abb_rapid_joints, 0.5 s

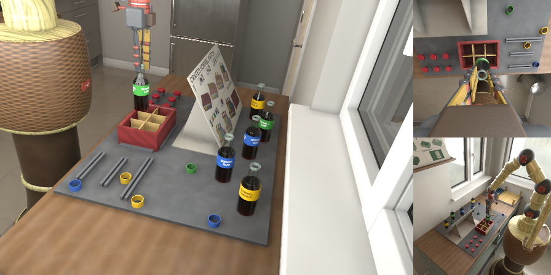R joints 9 -2 39 114 -1 28 -2, 430 -64 279, 1 -1 -100, -10 -100 1, 25. Torso joints 411. Base. Camera 747 -1034 649, -7 84 -53, 99 14 9
MoveAbsJ [8.9,-1.7,38.7,113.9,-1.2,28.2,-2.2], vmax, fine, tool0;
g_MoveTo 25.2;
Set_torso [411.0];
Set_base [0.0,0.0,0.0];

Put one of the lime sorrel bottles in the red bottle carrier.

MoveAbsJ [7.6,-1.5,39.9,114.8,0.2,26.3,-2.1], vmax, fine, tool0;
g_MoveTo 0.3;
